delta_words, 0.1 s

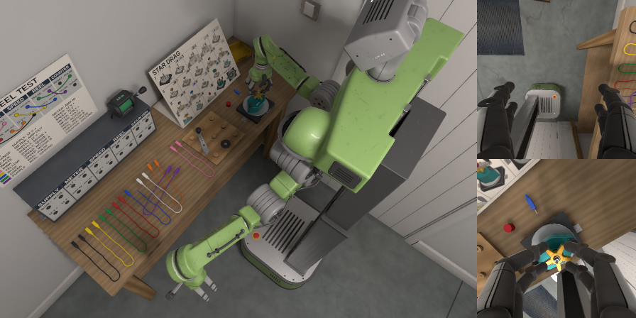R 141 1194 988, 0 100 0, 95 0 32, 23, tips 19 -20 146, 18 20 146, -18 22 146, -18 -23 146. L -95 1119 166, 0 100 1, -79 -1 62, 126, tips 18 74 147, 18 -74 147, -18 -74 147, -18 74 147. Base. Camera 1309, 4 88 47, 100 -4 0

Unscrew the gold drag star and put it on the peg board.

R right 6 down 1 away 1 cw 28 open 3t500498500i500501500m500500500r500501501 L right 0 B500500500
